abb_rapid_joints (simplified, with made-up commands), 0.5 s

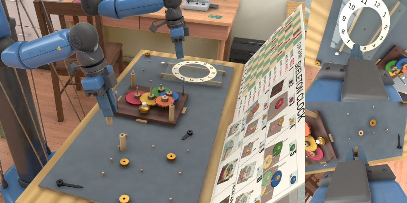R joints 5 -2 116 0 -100 -3, 459 -259 124, 25 -1 -97, -4 -100 1, 16. L joints 2 13 92 1 -95 18, 546 217 90, 18 0 -98, 33 -94 6, 0. Torso joints 801. Base. Camera 822 -965 685, -26 79 -56, 95 31 0
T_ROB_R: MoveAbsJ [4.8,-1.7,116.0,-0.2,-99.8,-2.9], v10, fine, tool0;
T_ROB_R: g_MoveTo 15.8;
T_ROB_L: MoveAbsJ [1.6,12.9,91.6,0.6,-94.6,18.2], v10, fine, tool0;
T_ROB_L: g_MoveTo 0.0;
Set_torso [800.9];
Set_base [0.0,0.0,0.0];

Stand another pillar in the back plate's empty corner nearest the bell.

T_ROB_R: MoveAbsJ [-13.1,-3.2,123.8,-2.4,-106.5,6.4], v300, fine, tool0;
T_ROB_R: g_MoveTo 0.4;
Set_base [-0.1,0.0,0.0];
